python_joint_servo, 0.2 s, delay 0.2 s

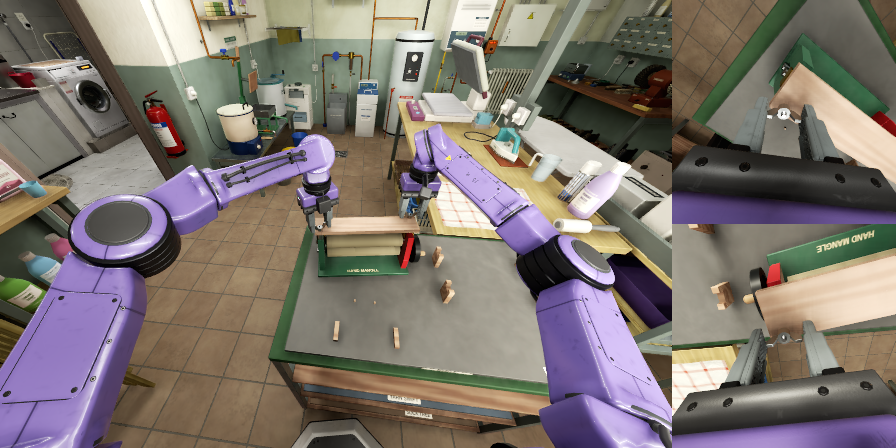R joints 87 34 109 64 32 132 165, 624 -259 1062, 0 0 -100, 9 100 0, 44. L joints 110 5 69 59 -31 -103 -76, 590 13 1063, 1 0 -100, 40 -92 0, 39. Torso joints 779. Base. Camera 132 -5 1499, 72 -4 -69, -6 -100 0
right.servo_j([1.520, 0.602, 1.906, 1.124, 0.551, 2.312, 2.873])
right.gripper.move(0.044)
left.servo_j([1.926, 0.091, 1.204, 1.022, -0.543, -1.793, -1.328])
left.gripper.move(0.039)
torso.move(0.779)
base.move(0.000, 0.000, 0.000)

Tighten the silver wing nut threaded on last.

right.servo_j([1.518, 0.601, 1.909, 1.122, 0.549, 2.308, 2.880])
right.gripper.move(0.053)
left.servo_j([1.923, 0.082, 1.204, 1.009, -0.531, -1.803, -1.326])
left.gripper.move(0.054)
